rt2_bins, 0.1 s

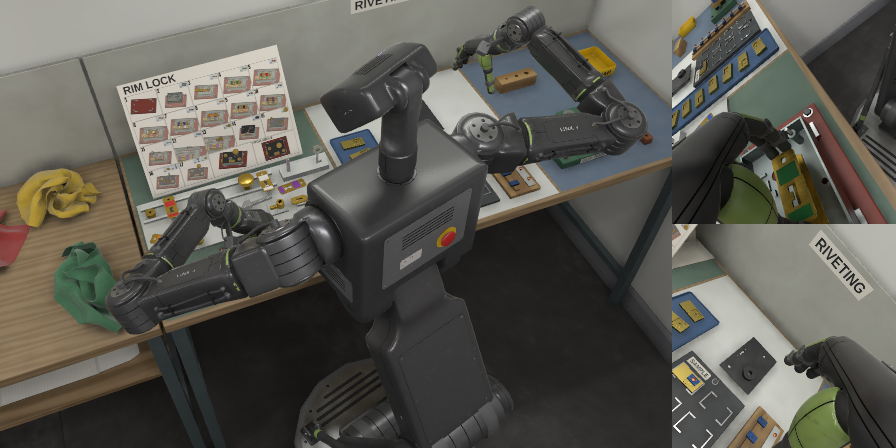R 300 -490 1102, 1 0 -100, 100 -1 1, 96, tips 15 -12 123, 21 106 124, 4 106 125, -13 107 122, -28 104 102. L 328 122 866, -2 0 -100, 24 97 0, 69, tips 14 -3 124, 24 -87 126, 6 -88 125, -10 -42 56, -22 -42 51. Base. Camera -610 575 2169, 53 -37 -76, -60 -80 -2

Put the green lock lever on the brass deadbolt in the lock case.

0 128 128 128 128 128 128 0 128 128 128 128 128 128 128 128 128 128 128 128 128 128 128 128 128 128 128 128 128 111 128 128 128 128 128 128 128 128 128 128 128 128 128 128 128 128 128 128
